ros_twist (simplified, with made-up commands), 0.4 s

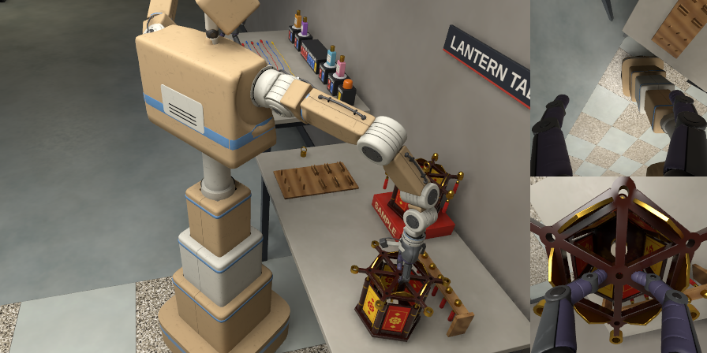R 99 -696 217, -1 0 -100, 84 55 0, 29, tips 0 -23 145, 0 23 146. L 352 280 544, 0 0 -100, 0 -100 0, 126, tips 0 75 146, 0 -74 147. Base. Camera -808 -929 1231, 60 51 -62, 67 -75 2

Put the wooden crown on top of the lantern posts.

right_twist: {linear: {x: 0.000, y: -0.001, z: -0.015}, angular: {x: 0.00, y: 0.00, z: 0.00}}
right_gripper: {position: 0.015}
right_thumb: {thumb_x: 0.000, thumb_y: 0.000, thumb_z: 0.000}
right_index: {index_x: 0.000, index_y: 0.000, index_z: 0.000}
left_twist: {linear: {x: -0.001, y: 0.001, z: 0.000}, angular: {x: 0.00, y: 0.00, z: 0.00}}
left_gripper: {position: 0.126}
left_thumb: {thumb_x: 0.000, thumb_y: 0.000, thumb_z: 0.000}
left_index: {index_x: 0.000, index_y: 0.000, index_z: 0.000}
cmd_vel: {linear: {x: 0.000, y: 0.000}, angular: {z: 0.000}}
